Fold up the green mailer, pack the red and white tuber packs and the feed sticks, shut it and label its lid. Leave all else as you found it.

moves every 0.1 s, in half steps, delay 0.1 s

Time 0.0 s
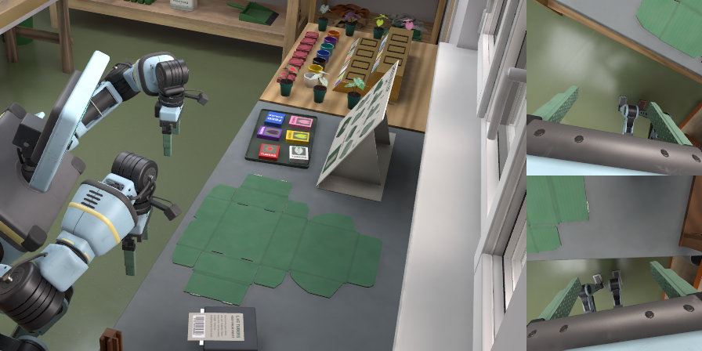C534 R450747529500600500491500400110e411722470 L456752655500600500490500400110e415732710

hold
R500496500 L500496500
R498490500e506502502 L498488500e498492500
R498480500e510500504 L498478500e496480500
R498470500e508490504 L498470500e494470498
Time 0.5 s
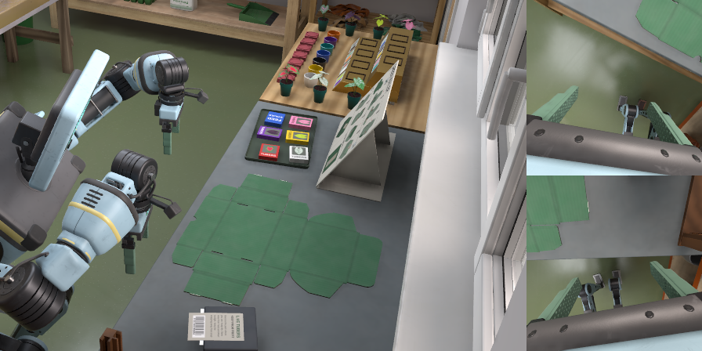C534 R450745529499600500491500400110e411722470 L456750655500600500490500400110e415731710

R498462500e502478506 L498464500e494462498
R498454500e498466508 L498456500e494458496
R500450500500500498500e496460508 L500450500500500498500e496458494
R500454500e494458506 L500454500e496458496
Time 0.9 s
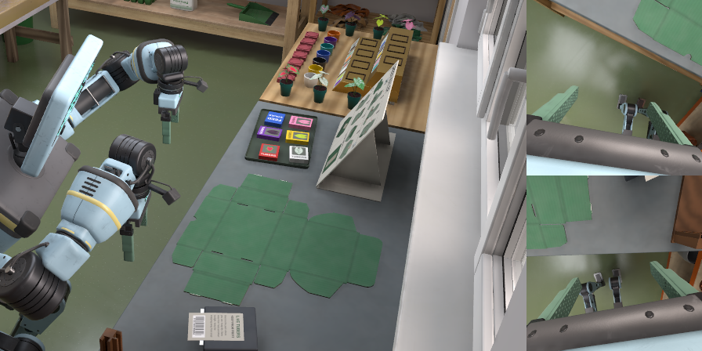C534 R450736529500600500491500400110e412717472 L455741655500600500490500400110e413723709

R500456500e492456506 L500456500e494456496
R500462500e492460504 L500462500e496460496
R500460500e492458506 L500460500e496458496
R500460500e492458504 L500460500e494458496
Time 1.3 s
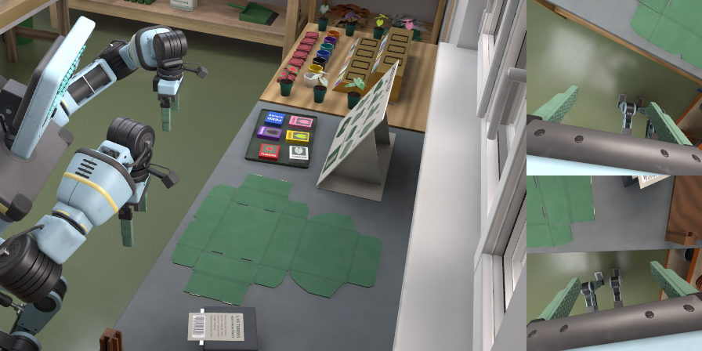C534 R450726529500600500491500400110e410708473 L455731655501600500490500400110e412714708

R500462500e494460504 L500462500e496462496
R500462500e494460504 L502462500e496460496
R500458500e492456506 L502458500e494458496
R500464500e494462506 L500464500e496464496
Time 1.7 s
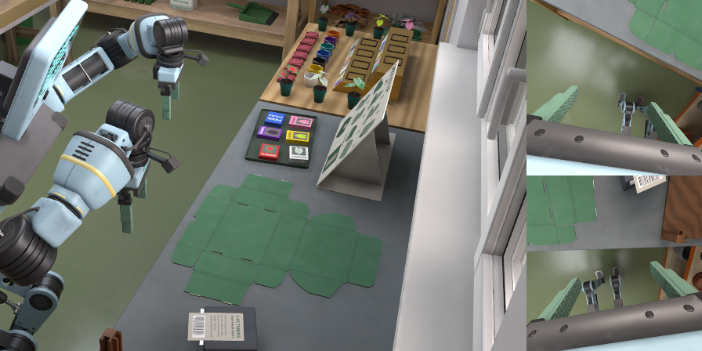C534 R450717529500600500491500400110e408699474 L455722655501600500490500400110e411705708

R500470500e496468504 L500470500e496468498
R502466500e496464504 L500466500e496464498
R502458500e494458506 L500458500e496458496
R500460500e494460506 L500460500e496460496
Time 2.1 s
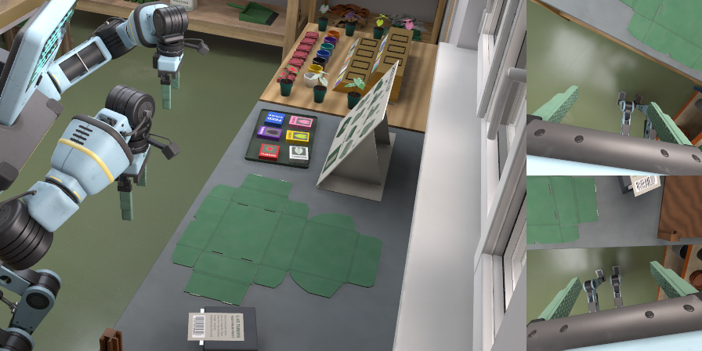C534 R450709529500600500491500400110e407691475 L455714655501600500490500400110e410696707

R500468500e496466502 L500468500e496466498
R502464500e496462504 L502464500e498462496
R502460500e494458504 L502460500e496458496
R500462500e494460504 L500460500e496460496
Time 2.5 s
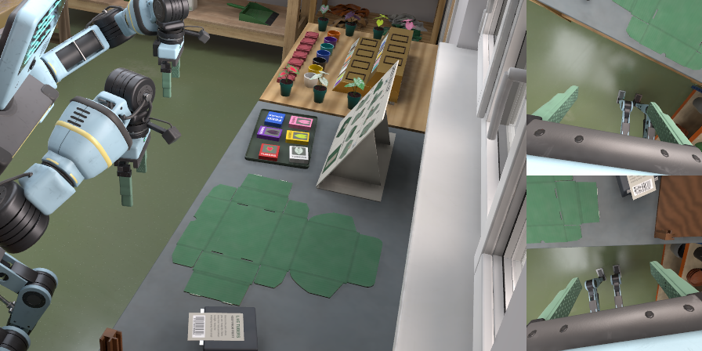C534 R450701529500600500491500400110e406682476 L456705655501600500490500400110e410688706

R500464500e496464504 L500464500e498464496
R500462500e496462504 L500464500e498464496
R500462500e496462504 L500464500e496462498
R500464500e496462504 L500462500e496460496
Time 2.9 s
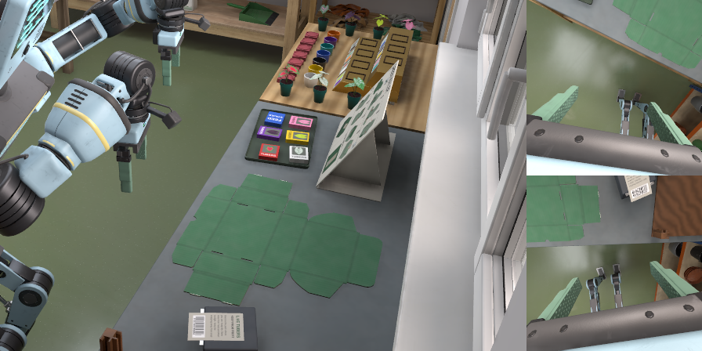C534 R450692529500600500491500400110e405674477 L455697655501600500490500400110e409679705

R500466500e496464504 L502466500e498464496
R502468500e498466504 L502468500e498466496
R502472500500500502500e498468502 L500472500500500502500e498468498
R500482500e498474500 L500480500e498472500
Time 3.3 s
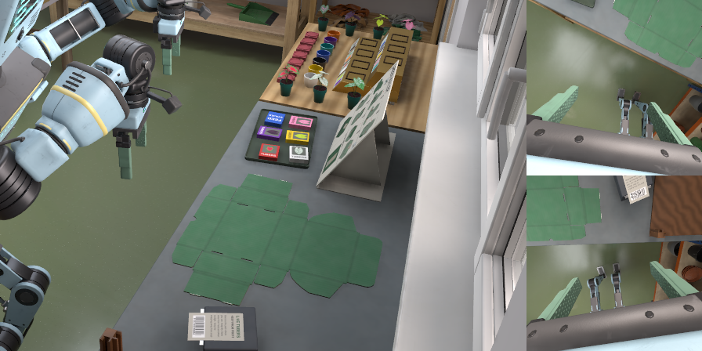C534 R450685529500600500491500400110e404666478 L456690655500600500490500400110e408671705

R500492500e498486498
R502500498
hold
hold
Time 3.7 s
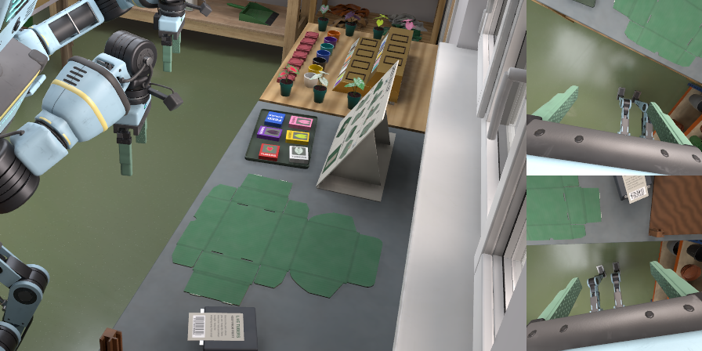C534 R451684528499600500491500400110e404662478 L456689655500600500491500400110e408668705

hold
L500498500
B501501499
B504505498
B508510495
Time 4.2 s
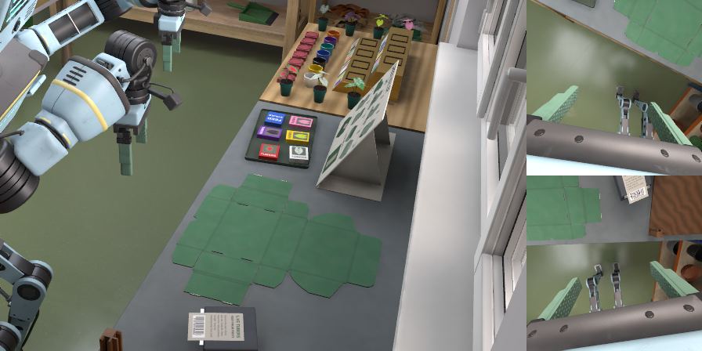C534 R450684528500600500491500400110e404662478 L456688655500600500490500400110e408668705

B513515492
B517520490
R502500502 B521524488
B524528486
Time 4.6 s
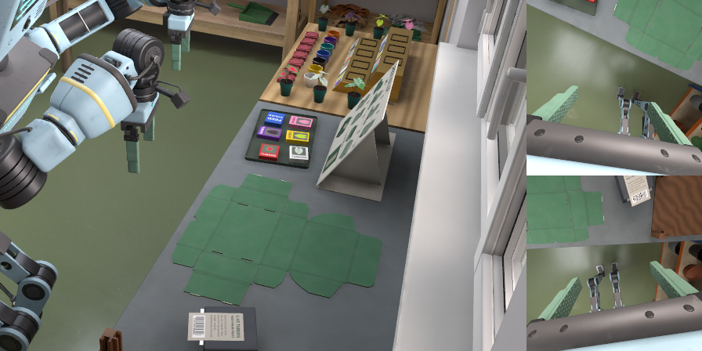C534 R455683531500600500489500401110e407662482 L463688658500600500488500401110e416668709

B527531484
B528533483
B530534482
B531535482
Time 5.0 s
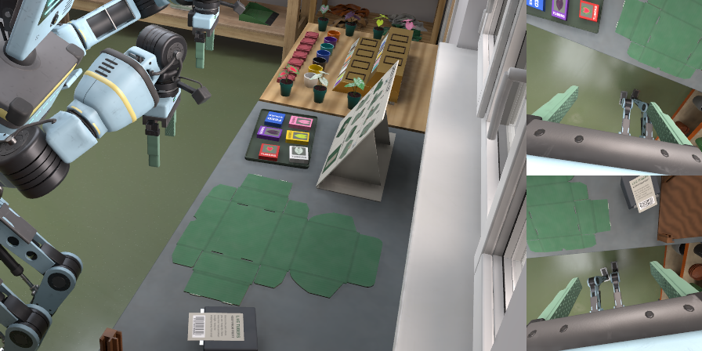C534 R465683538500600500484500401110e415662490 L479688663500600500484500401110e435668717

B531535482
B530535482
B528533483
B526531484
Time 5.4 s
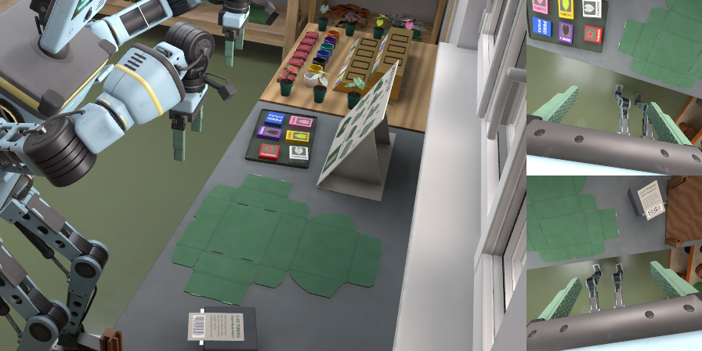C534 R477683544500600500479500402110e424662500 L498688669500600500478500402110e457668724

B524528486
B521524487
B517520489
B513516492
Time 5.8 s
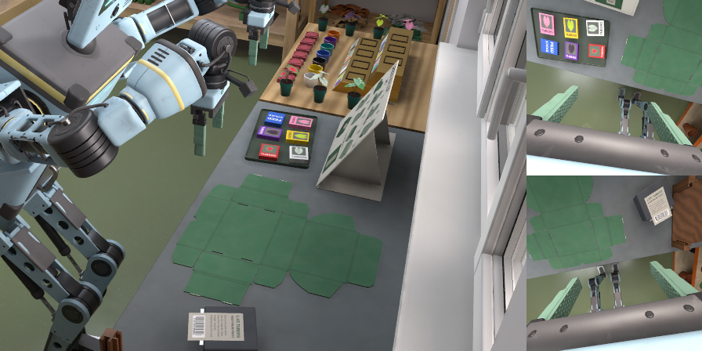C534 R487683549499600500474500403110e432662507 L514688673500600500474500404110e475668730

B509511495
B505506497
hold
hold
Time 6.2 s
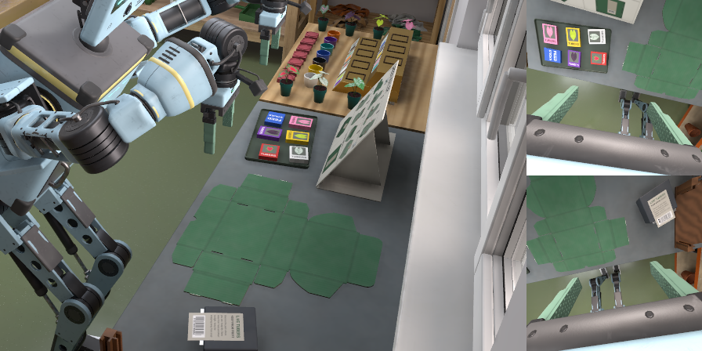C534 R491683551499600500473500404110e435662510 L520688674500600500472500404110e482668732

hold
hold
hold
hold
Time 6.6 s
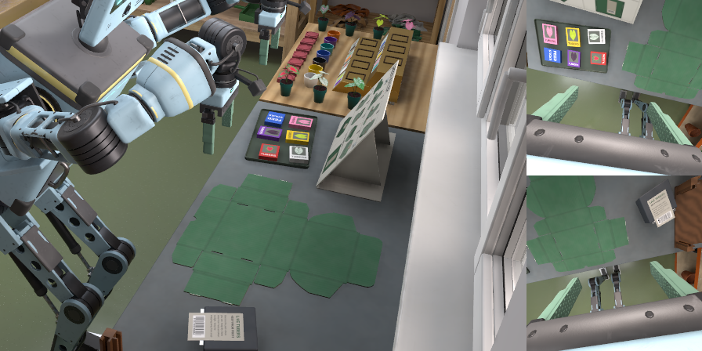C534 R491683551500600500473500404110e435662510 L520688674500600500472500404110e482668732

hold
E500502
E498519
E494548
E490578
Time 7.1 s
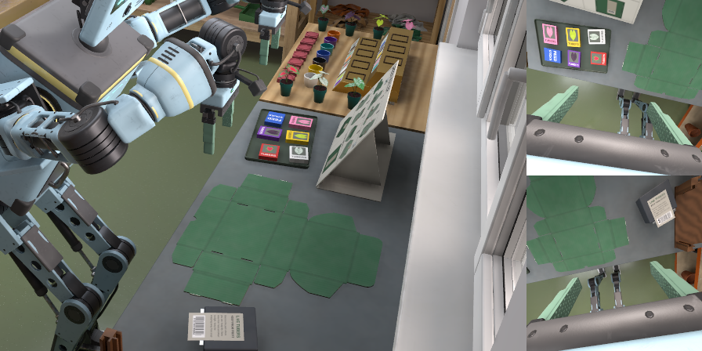C534 R491683551500600500473500404110e435662510 L520688674500600500472500404110e482668732

E488594
E488588
E492561
hold
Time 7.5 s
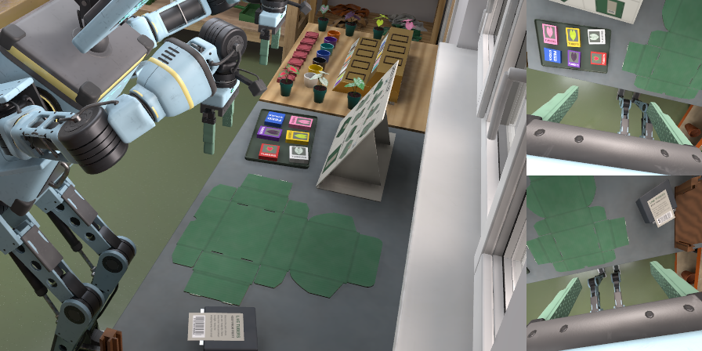C534 R491683551500600500473500404110e435662510 L520688674500600500472500404110e482668732

hold
hold
hold
hold
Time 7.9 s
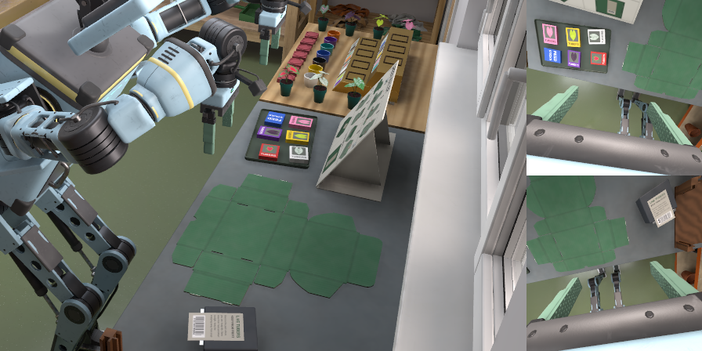C534 R491683551500600500473500404110e435662510 L520688674500600500472500404110e482668732

hold
R508516498500500500460e497498497 L507514490500500500460e499496496
R515536496500500500460e493496496 L515532479500500500460e502494493
R526558490500500500460e492498494 L526552468500500500460e512506484
R536576488500500500460e502514493 L534568459500500500460e521518473
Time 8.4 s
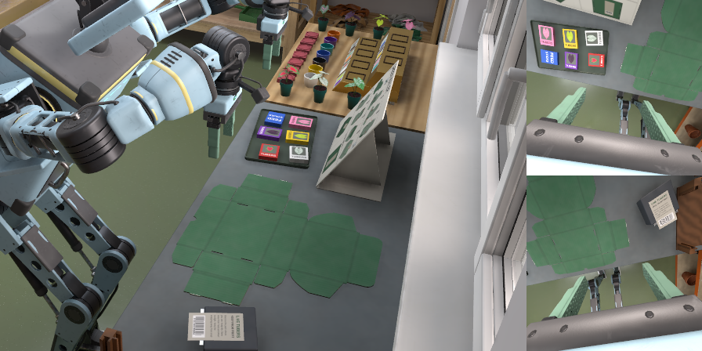C534 R493689550500600500473500404080e435662509 L522693671500600500472500404080e483667731

R542588486500500500460e513534494 L540580451500500500460e526524468
R544594486500500500460e518544497 L542584449500500500460
R544594486499500498460e518544499 L541584447500500500460
R542594486499500498470e519546501 L539584447499500498470
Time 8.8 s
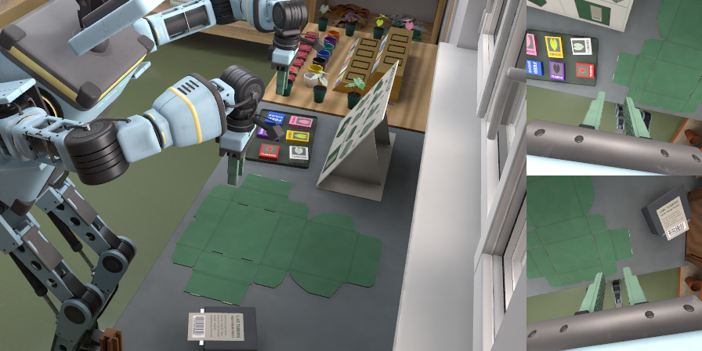C534 R502708547499600500473500404023e437668509 L531711660499600501472500404023e488672724

R541594484e520544505 L540582449
R541594484e521542509 L542584449
R542594486e522546510 L542584449
R542594486e523556514 L540584449500502500500e512522470
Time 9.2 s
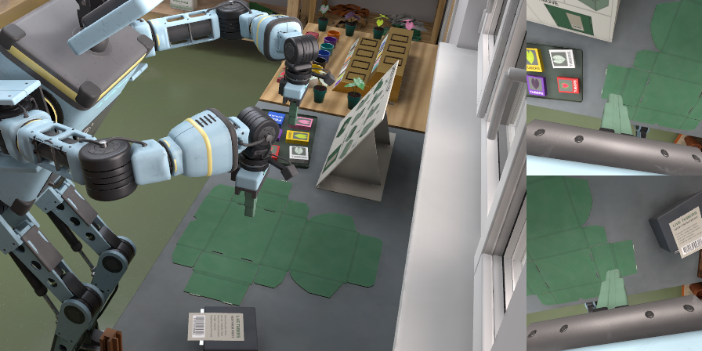C534 R511729544499600500473499404000e441678510 L539729649500600500472500404000e494679713

R535598486e521556515 L535588455e518552445
R530596489e516550514 L532590460e514562446
R521602494e512550513 L523604471
R512602497e507550510 L514602484
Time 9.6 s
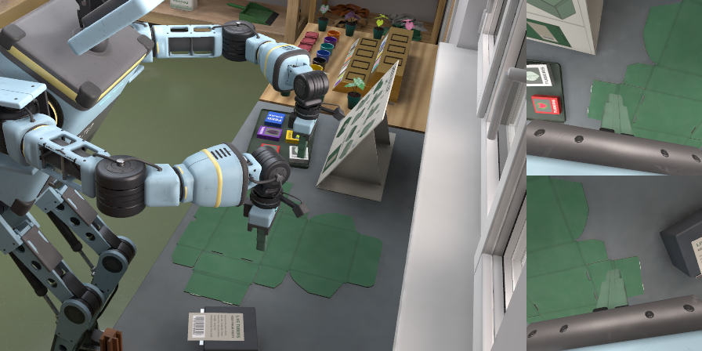C534 R518751541499600500473500404000e446689513 L547749639499600501471500404000e499689701

R506592498e505546509 L506596492
R502584499e505540509 L502586499
R500564500 L500568500
R502544499 L500548500
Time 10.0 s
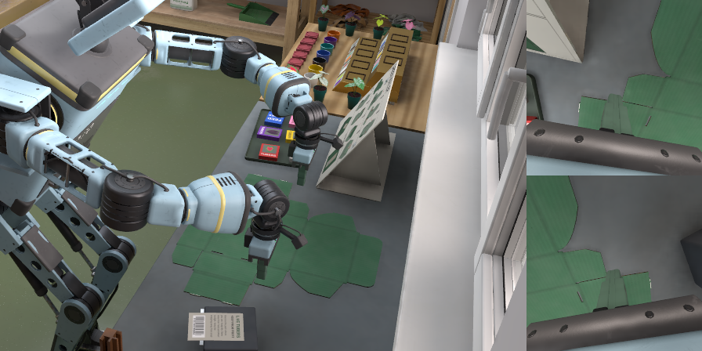C534 R519771541499600500473500404000e448700516 L548770638499600500471500404000e499700696

R500536500 L500536500
R500534500 L500534500
R500532500 L500534500
R500528500 L500530500
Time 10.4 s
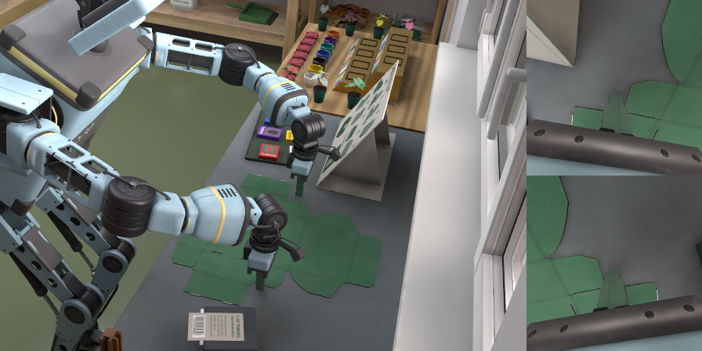C534 R519779541500600500473500404000e448704517 L548778638500600500471500404000e498705694

R500516500 L500516500
hold
R500510500 L500510500
hold
R501508502 L499508498
R503506512 L496506487
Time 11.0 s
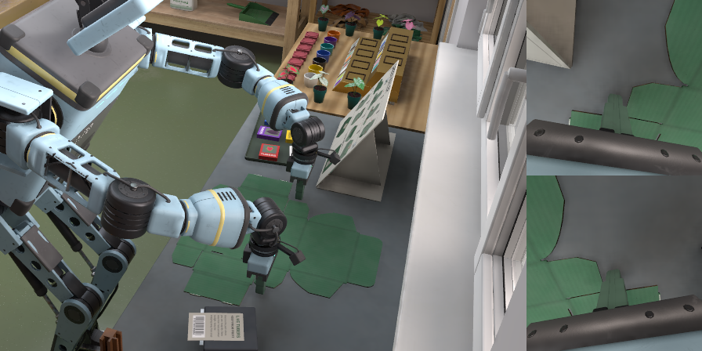C534 R519781541500600500473500404000e449706518 L548780638500600500471500404000e498706694

R506502521 L492502477
R505502524502500499500 L491502476
R501500510 L497498488
R502486506 L498486492
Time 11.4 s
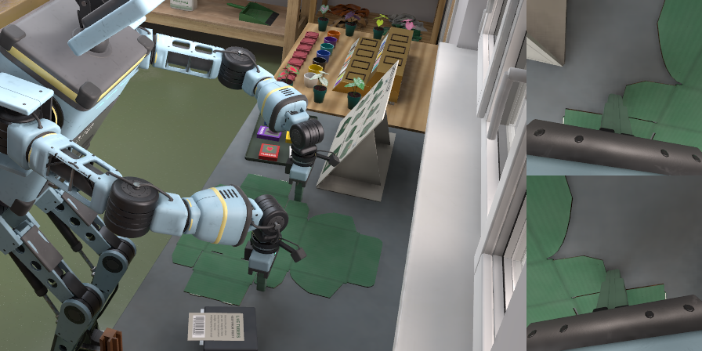C534 R520781544500600499473499404000e450706519 L547780635500600501471501404000e498707692

R502470506 L498470492
R503458512 L497458488e502474501
R505458517 L495456483e501472498
R507460525 L493460477
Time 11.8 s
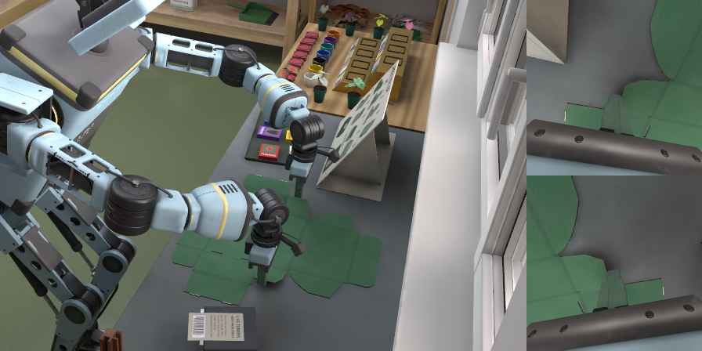C534 R520776545500600499472499404000e449704519 L547775634500600501471501404000e499704692

R507468523 L493468477498500501500
R499494496 L501494504
R491520469e486504481 L509520531
R491542469e490514486 L509542531
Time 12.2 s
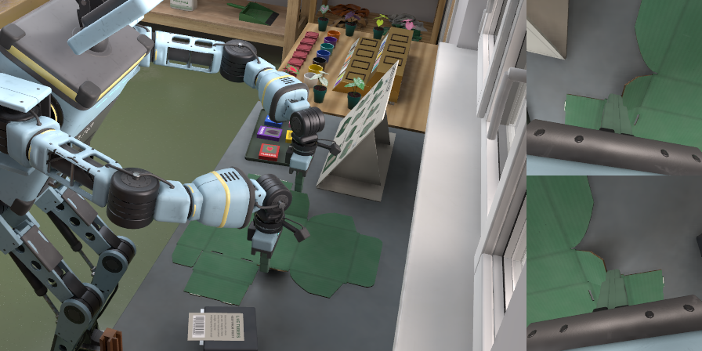C534 R521770547500600500473500404000e450701519 L546769632500600500471500404000e499701691

R497548488e498520501 L503548512
R502534506 L498534494
R506510515 L496510485
R505484519 L495486483
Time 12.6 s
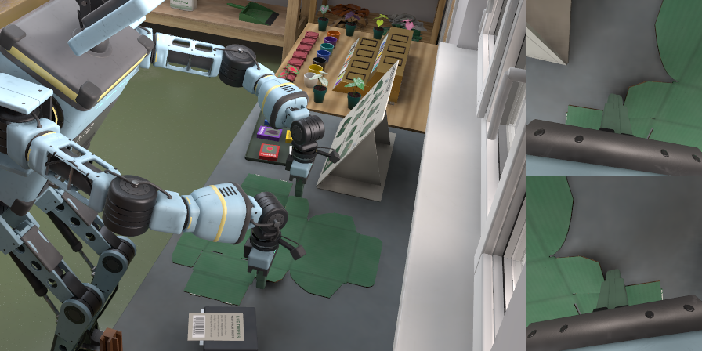C534 R520779544500600500473500404000e449704519 L547778635500600500471500404000e498705693

R505468519 L495468481
R508462527 L492462471
R507466533 L490466465
R509472539 L489472462e502480479
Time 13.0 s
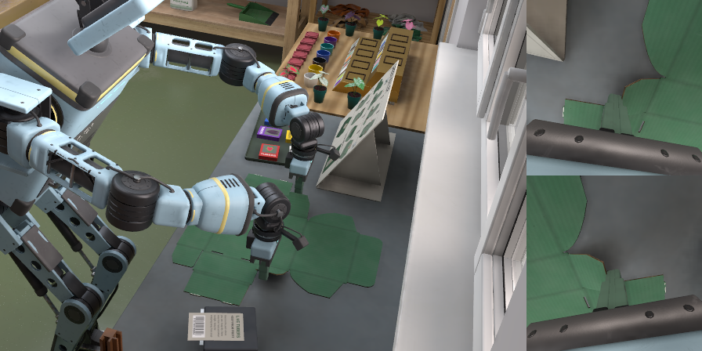C534 R521773547500600499472499404000e451702520 L546772632500600501471501404000e499703691

R510480543 L488480458
R513496553 L485496448
R518508555 L484508444
R517522553 L485522446
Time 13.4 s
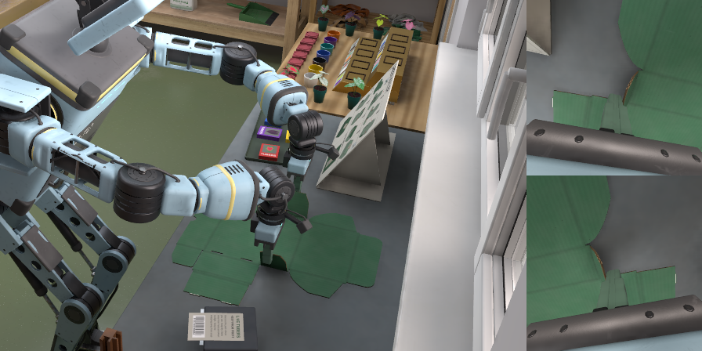C534 R523769556500600500472500404000e454700525 L544768623500600500471500404000e499700685

R514536548 L486534452
R511552538 L489550462
R510558526e509524533 L494558473
R506534513 L499536488
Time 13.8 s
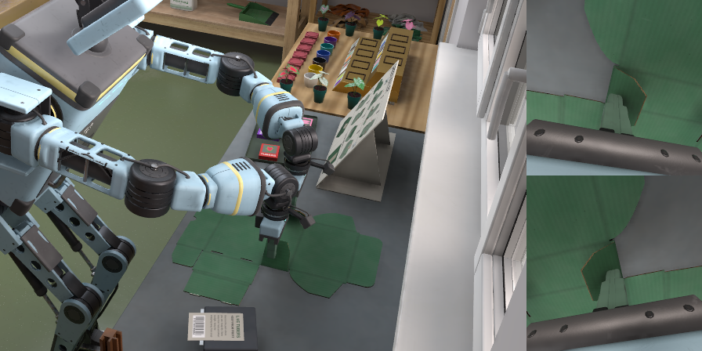C534 R526776566500600500473500404000e458705534 L540775612500600500471500404000e498705675

hold
L499506498
hold
hold
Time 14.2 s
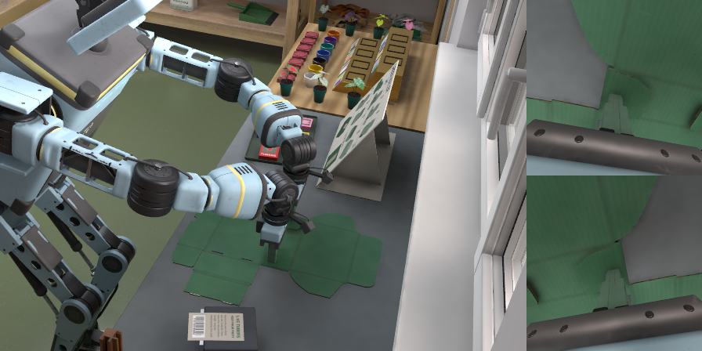C534 R527779568500600500472500404000e458706537 L540778611500600500471500404000e497707673

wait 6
R500488500 L500488500
R498466499 L499466502
R496442493 L500442508e509462518
R489430491 L498428515
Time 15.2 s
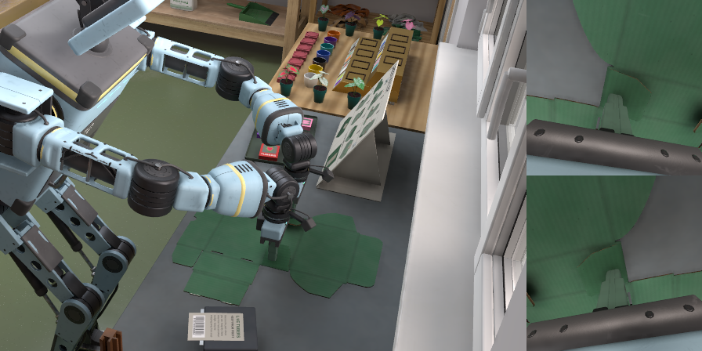C534 R527776567500600500473500404000e458704535 L540775611500600500471500404000e497705674

R471428485 L483428530
R449438481 L466440543
R424472480e458474425 L446472559
R405508481 L430506568
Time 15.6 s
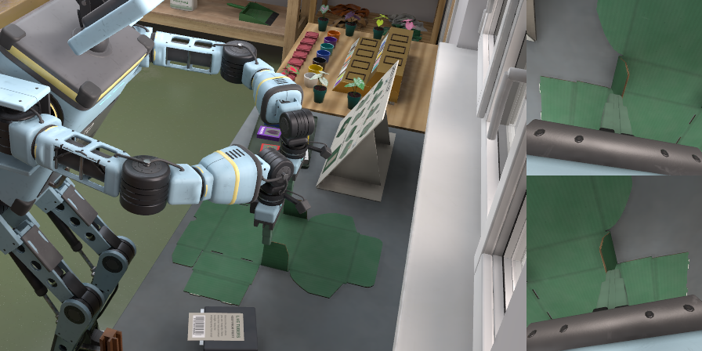C534 R520761564500600500473500404000e454697525 L536761617500600500471500404000e499697685

R397524481 L423524572e490502596
R395526482 L420526570
R393526482 L420524570
R395526482e438506443 L422526570
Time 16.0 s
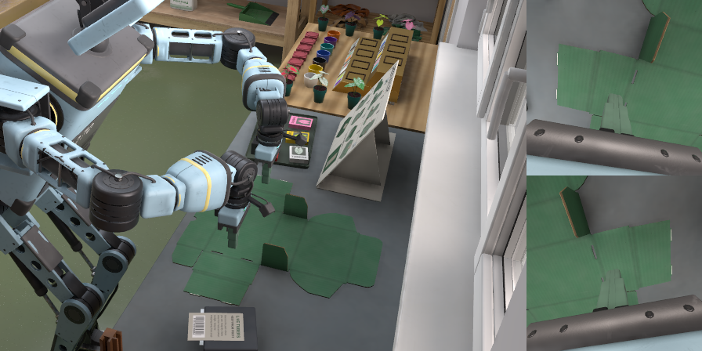C534 R499764560501600500473500404000e442696509 L520763632500600500471500404000e498697706

R406526483e446504455 L429526564
R419526486e452506464 L439524555
R439530490 L456526542
R460532492 L470532527
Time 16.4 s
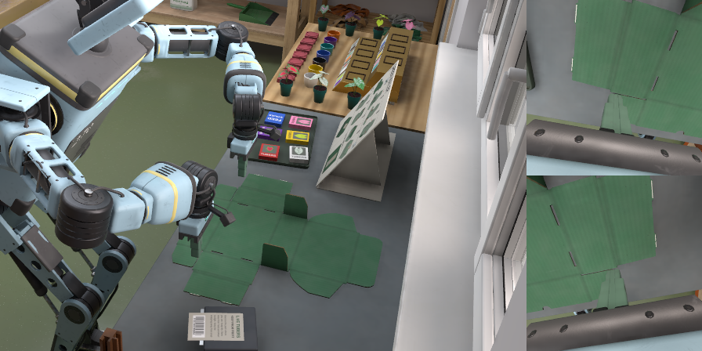C534 R478769557501600500473500404000e430698498 L505769646500600500471500404000e492699721

R478536496 L482538516
R487540497 L490540509e497512503
R493540498 L495540505
R498536499 L501534502
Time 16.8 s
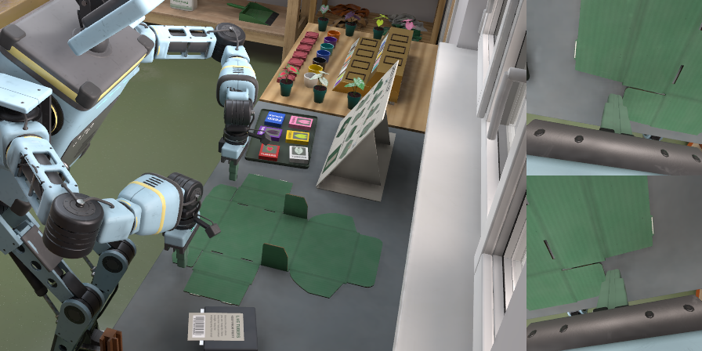C534 R471777556500600500473500404000e426702496 L500776651500600500471500404000e490702725

R500522500 L500522500
hold
L500512500
hold
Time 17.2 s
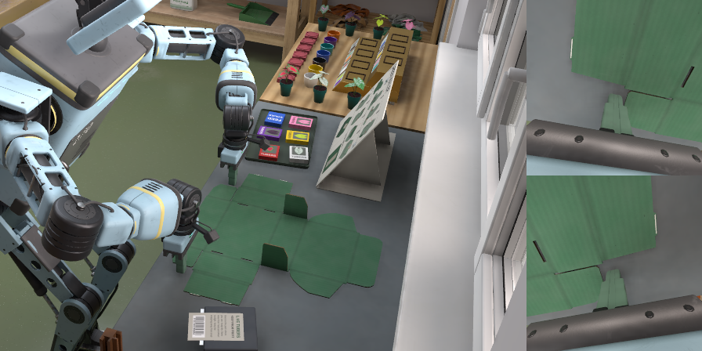C534 R471780556500600500473500404000e426703497 L500780651500600500471500404000e490704725

R501514502 L499510498
R501508512 L495506491
R504504520 L492502486
R502502522 L492502486
R501500512 L496498493
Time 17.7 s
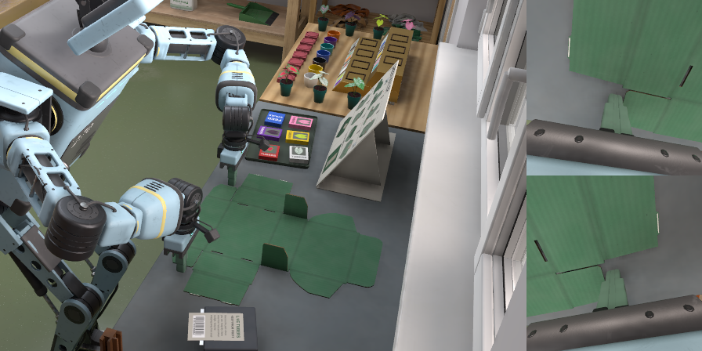C534 R471780557500600500473500404000e428704497 L499780650500600500471500404000e490704724

R500486506 L496486495
R502470506 L498470492
R504460513 L497460488
R505458517 L495458483
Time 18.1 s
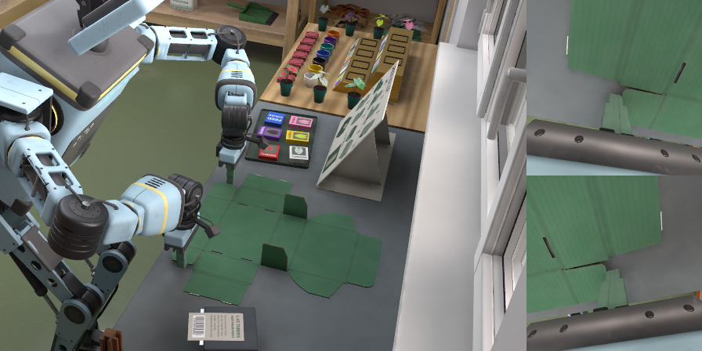C534 R471778558500600500472500404000e428703498 L498777649500600500471500404000e491703723

R507460525 L493460477
R507468523e518482512 L493468477
R499492496502500499500e496490495 L503492503e497488505
R491522469e474504482 L511520532
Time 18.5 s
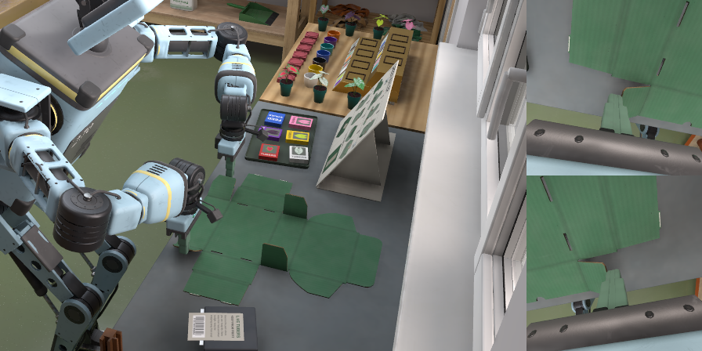C534 R472769562500600500472500404000e431699499 L497769645500600501471501404000e492700721

R492542471 L509542531499500498500
R497548490 L503550510
R504534505 L500534492
R506512515 L496510485
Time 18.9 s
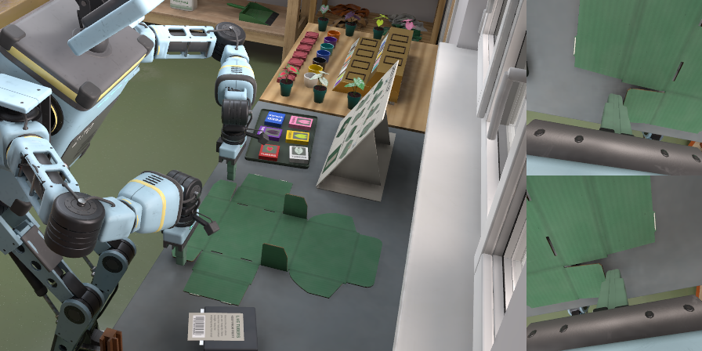C534 R471777557500600500472500404000e427702497 L499776650500600500471500404000e490702725

R505486517 L495486483
R506468521 L495468481
R508462527 L492462473
R507464533 L491466467
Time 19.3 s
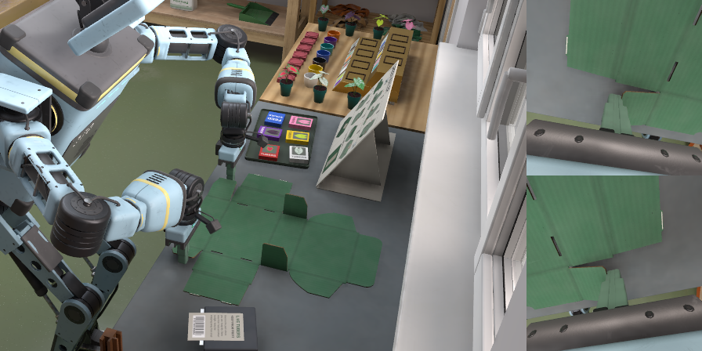C534 R472775560500600500472499404000e430702498 L498775647500600501471501404000e492702722

R509472539 L489472462
R510480543 L488480458
R514496550e538496533 L486496450e517496456
R517506553 L485506446
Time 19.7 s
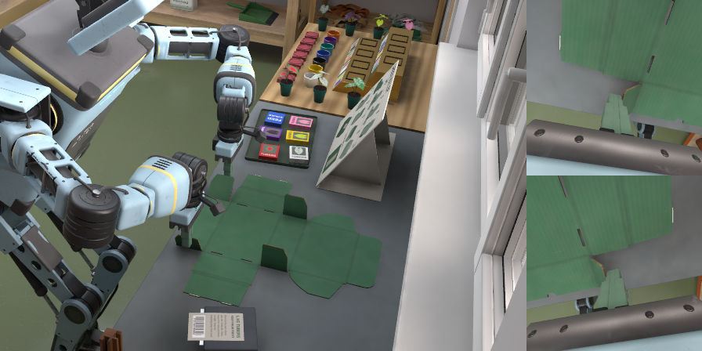C534 R474768567500600500472500404000e435699502 L496768640500600501471501404000e494700716

R517522553 L485520446
R514534548 L486536452
R510546537 L490550463
R509552524 L492570473
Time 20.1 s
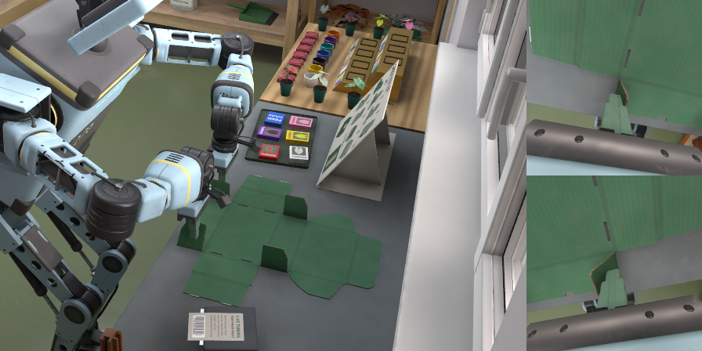C534 R477772579500600500472500404000e443702511 L493770629501600500471501404000e497701705

R508534512 L498540486
R501512504 L499512496
hold
hold
